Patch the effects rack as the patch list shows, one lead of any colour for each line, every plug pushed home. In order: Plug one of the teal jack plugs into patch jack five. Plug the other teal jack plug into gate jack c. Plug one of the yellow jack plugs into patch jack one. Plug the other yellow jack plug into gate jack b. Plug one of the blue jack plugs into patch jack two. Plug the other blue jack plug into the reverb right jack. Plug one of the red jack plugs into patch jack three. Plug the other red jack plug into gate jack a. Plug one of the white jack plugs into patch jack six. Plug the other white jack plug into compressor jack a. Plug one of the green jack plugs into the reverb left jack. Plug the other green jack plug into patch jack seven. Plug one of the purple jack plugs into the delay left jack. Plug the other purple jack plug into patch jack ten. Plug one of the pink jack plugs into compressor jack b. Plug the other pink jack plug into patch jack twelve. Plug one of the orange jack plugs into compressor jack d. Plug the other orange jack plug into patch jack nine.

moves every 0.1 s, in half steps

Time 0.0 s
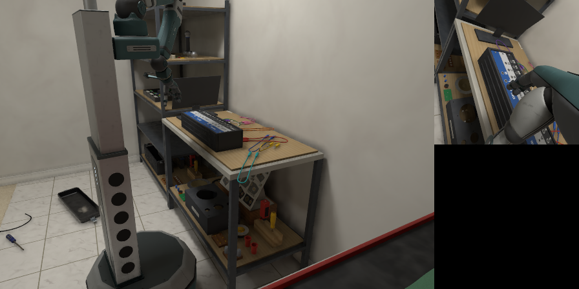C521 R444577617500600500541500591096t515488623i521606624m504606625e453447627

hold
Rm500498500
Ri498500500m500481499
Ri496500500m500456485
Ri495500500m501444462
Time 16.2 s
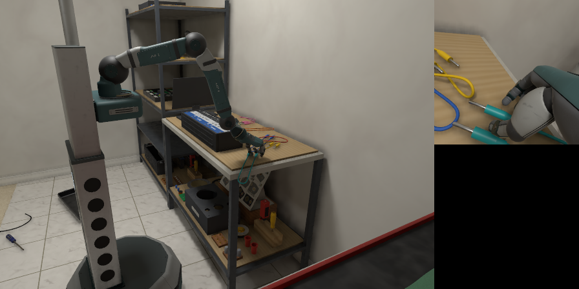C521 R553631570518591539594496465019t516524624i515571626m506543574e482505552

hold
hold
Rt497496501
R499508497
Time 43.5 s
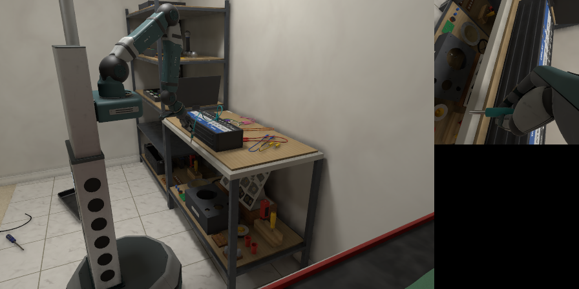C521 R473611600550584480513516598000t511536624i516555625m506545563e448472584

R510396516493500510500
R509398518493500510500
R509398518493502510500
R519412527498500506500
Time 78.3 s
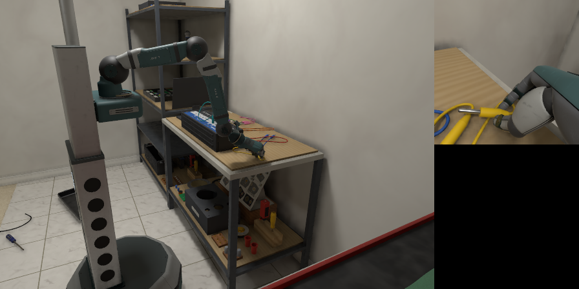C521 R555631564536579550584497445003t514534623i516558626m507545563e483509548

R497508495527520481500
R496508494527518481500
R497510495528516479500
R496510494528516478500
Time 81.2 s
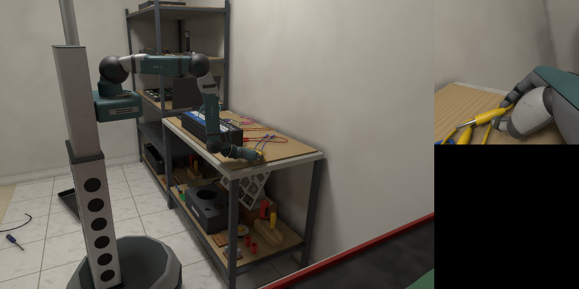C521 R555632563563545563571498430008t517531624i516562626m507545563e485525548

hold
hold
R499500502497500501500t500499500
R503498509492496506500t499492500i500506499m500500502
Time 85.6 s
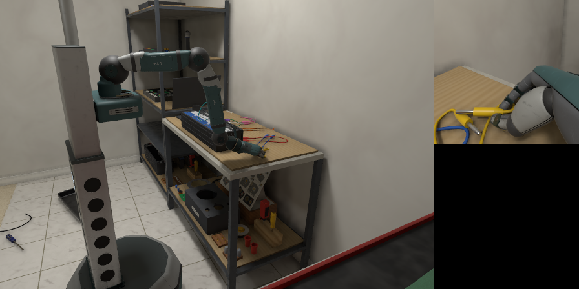C521 R557632570551561561578497438002t519534624i517557623m506543568e485519552

Rt498511497i501493498m500500497
Rt498512497i501493498m500500497
Ri501492497
Rt498512496m500501498
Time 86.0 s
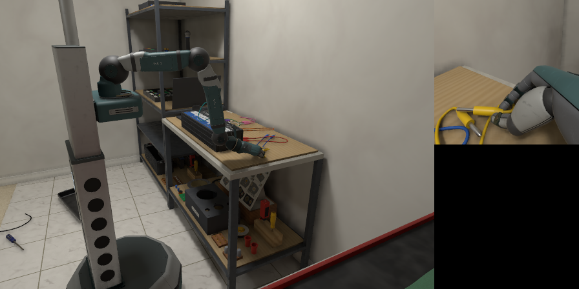C521 R558632570551561561578497438000t519535624i517556624m506544565e485519552

Rt498512496i501491497
hold
Rt498511497i501493498
Rt497504499i500499500m500500502
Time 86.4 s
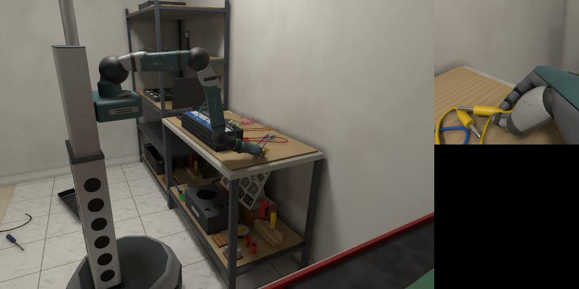C521 R558632570551561561578497438001t519535624i516556624m506545564e485519552

Rt496496500i499507501m500499507
Rt496493501i499510502m500499510
Rt496492501i499511502
Rt495491501i498511502m500500505
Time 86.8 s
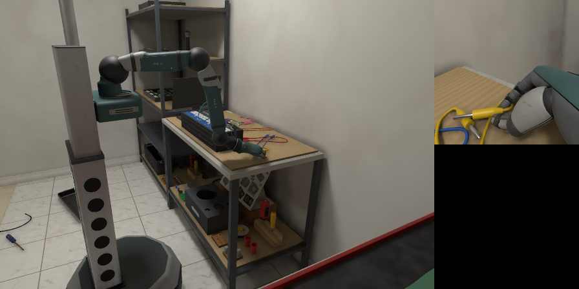C521 R558632570551561561578496438005t518532624i516562624m506543573e485519552

Ri498510502
Rt494491500i498509501
hold
Rt493492501i498508501
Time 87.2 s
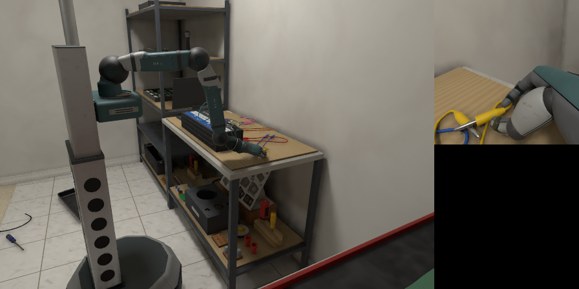C521 R558632570551560561578496438011t517529623i515566625m507543574e485519552

hold
Rt497500500i500499500m500500499
Rt498507499i501491498m500500497
Rt499513497i502486496
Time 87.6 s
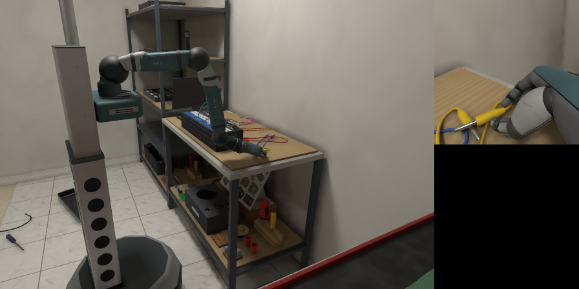C521 R558632570551561561578496438010t518529624i516564625m507543573e485519551

Ri502486496m500500497
Rt498507498i501495499m500500497
Rt497500500i499503502m500500497
Rt497498501i499505502m500500497
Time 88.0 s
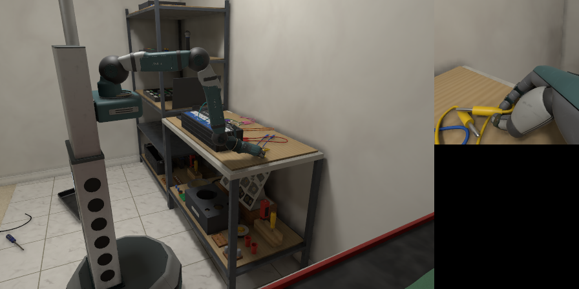C521 R558632570551561561578497438002t519534623i517557623m507544569e485519552

Rm500500497
Ri499504501m500500499
Rm500500501
Rt497499500i499503501
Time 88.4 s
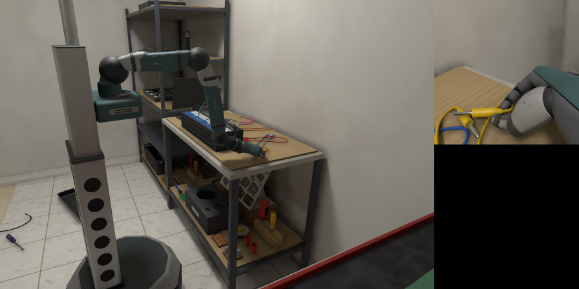C521 R558632570551561561578497438003t518533624i516559624m507544568e485519552

R503496503t497498500i499504501m500500502
R504488508498498499500t497497500i499505501m500500502
R507484517498496499500t497495501i499505501m499501504
R507486525500496500500t499497501
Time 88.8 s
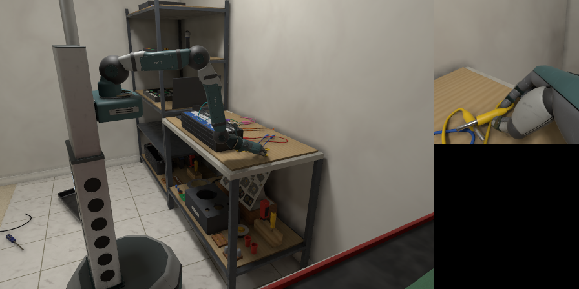C521 R559630573550561561579496439009t515530624i515564625m506544571e484517552

R507494525500496500500m500500502
R507502519m500500502
R505504510
Rm500500502
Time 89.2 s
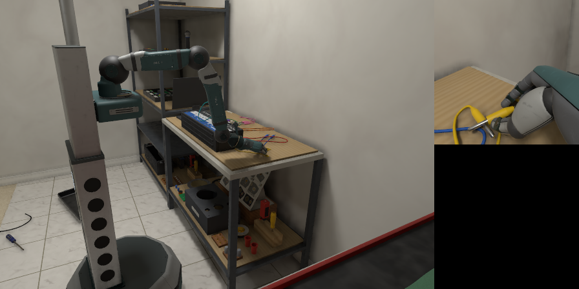C521 R560630576549561562580496441011t515529625i515565625m506544573e484517554

R499500502500500500500
hold
hold
hold
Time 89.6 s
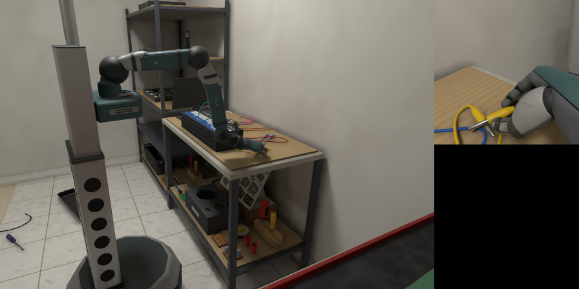C521 R560630576549561562580496441011t515529625i515566625m506544574e484517554

R502482501486492504500t500498500i500501500
R504466501470484507500
R506462502463480509500t500499500
R503476503463478511500
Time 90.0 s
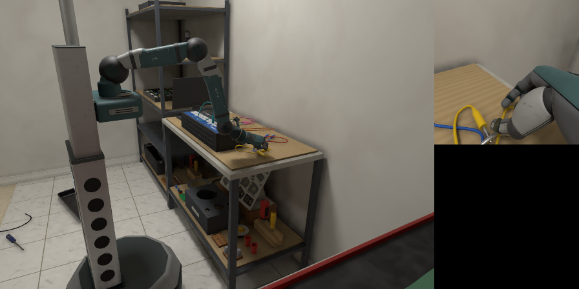C521 R560625576539574554587490451013t515527625i515566625m506544575e483510554

R505482504460474512500
R505482504460472512500
R505482504462472513500
R503484503462470515500
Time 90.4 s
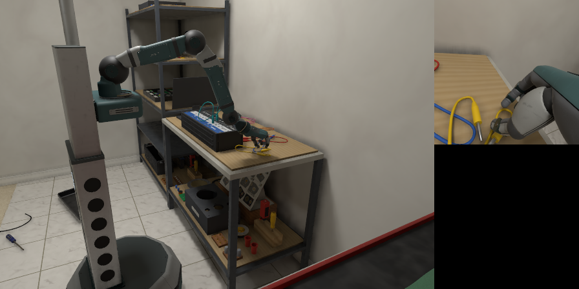C521 R560622576523590537595487472013t515527625i515566625m506544575e481502554

R505486504462468515500
R505486504462466513500
R505486504464464514500
R503486503466464514500
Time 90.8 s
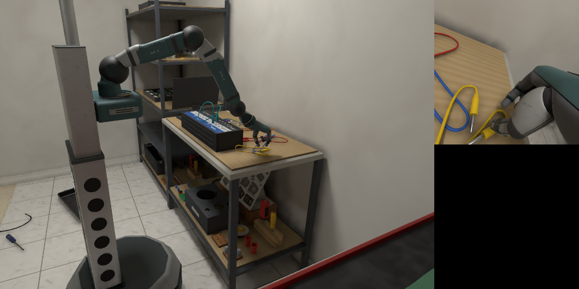C521 R560620576507599515600493499013t515527625i515566625m506544575e479498555

R501490503478476510500
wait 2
R500500500500500500500
hold
R500502500498498499500t500501500i500499500
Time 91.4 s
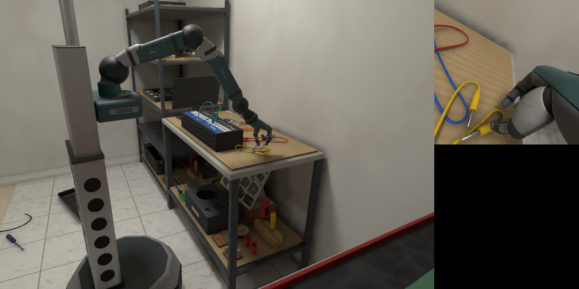C521 R560619576503600509600496507013t515527625i515566625m506544575e478497555

R500504500489484496500
R497508501476470490500
R495510503470460488500
R495510503468460488500
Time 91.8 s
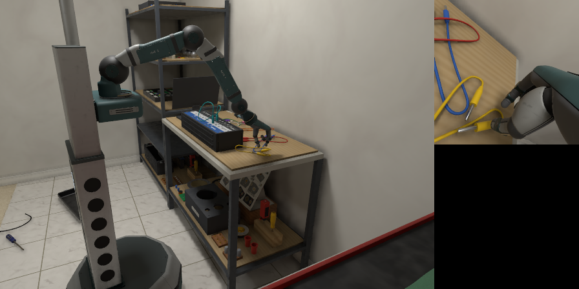C521 R560620575508600496596493526012t515528625i515566626m506544575e479498556

R496510501468460488500
R494510500468462488500
R494512500468462488500
R494512500470464488500
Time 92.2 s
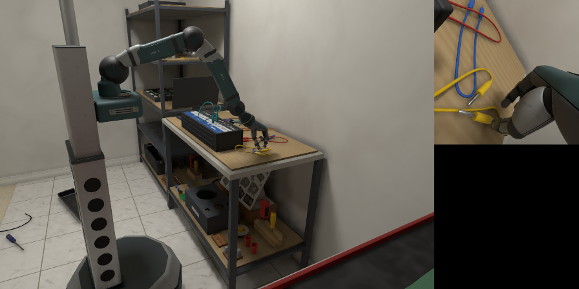C521 R559622575521595478585494553012t515528625i515566626m506544575e479499558

R496508501480476491500
hold
hold
hold
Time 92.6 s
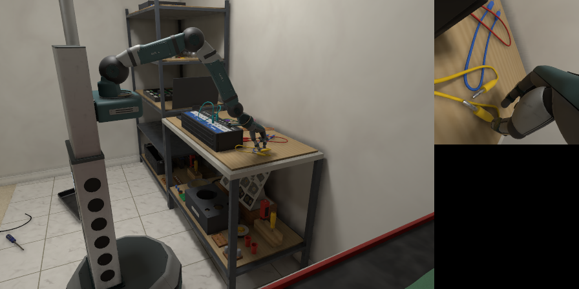C521 R559623574527592472578496562012t515528625i515566626m506544575e479500558

R500512494492494504500t500499500i500501500
R498524487486488506500
R500530487488490505500
R500526494
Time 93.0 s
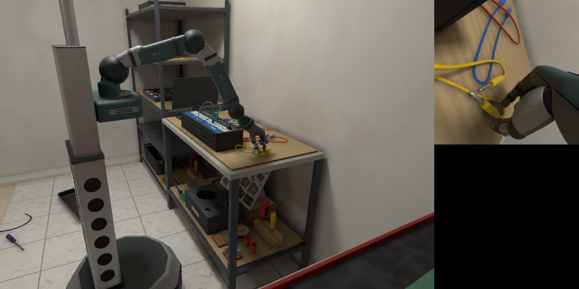C521 R559627572526591467575502567013t515527625i515566626m506544575e480502558

R498522499
R497514501500498500500
R496510505
R495504509500498500500
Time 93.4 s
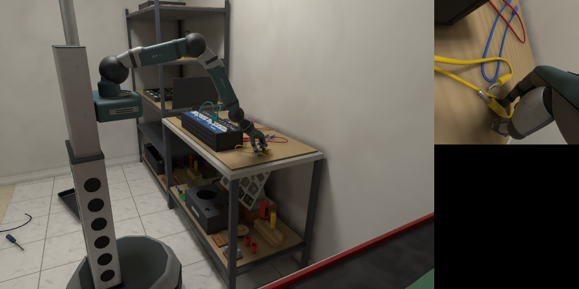C521 R559630573526591467574503567013t515527625i515566626m506544575e481505558

R496500507
hold
hold
hold
